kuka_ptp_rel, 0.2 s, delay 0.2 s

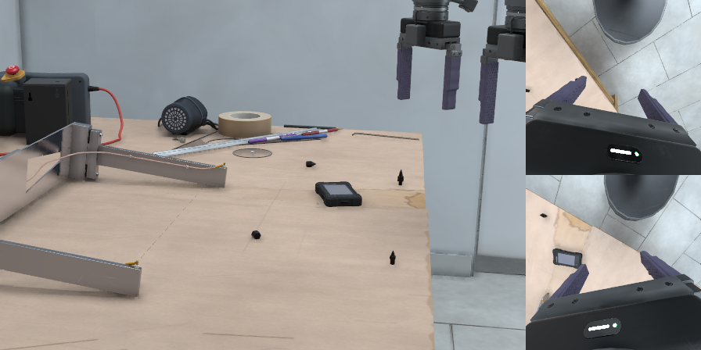R joints 29 -16 18 121 -16 70 -4, 344 -321 249, -1 0 -100, 5 100 0, 110. L joints -52 27 -18 92 -9 74 38, 442 -31 261, 0 0 -100, 0 100 0, 110. Torso joints 497. Camera 1532 817 518, -56 -79 -25, -81 58 1

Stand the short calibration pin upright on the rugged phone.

R: PTP_REL {A1 -1.48, A2 8.67, A3 2.80, A4 -2.65, A5 -4.45, A6 -2.92, A7 10.05}
R: GRIP(52.4)
L: PTP_REL {A1 -0.01, A2 -2.63, A3 -0.32, A4 2.88, A5 -0.86, A6 -0.43, A7 -0.09}
